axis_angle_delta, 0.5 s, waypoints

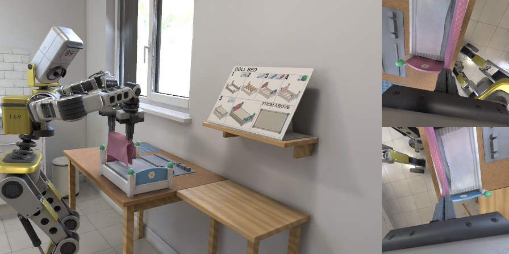R 403 -280 251, 0 16 -99, 95 31 5, 2. L 344 -95 250, 2 8 -100, -95 -31 -4, 2. Base. Camera 215 -1614 547, 33 93 -18, 95 -32 6

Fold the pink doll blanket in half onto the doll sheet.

right position: 0.0 0.0 -4.4; rotation: -0.24 0.97 -0.02 2.8; gripper: 0.0
left position: -0.1 0.0 -4.4; rotation: -0.38 0.92 -0.01 2.7; gripper: 0.0
base: 0.0 0.0 0.0
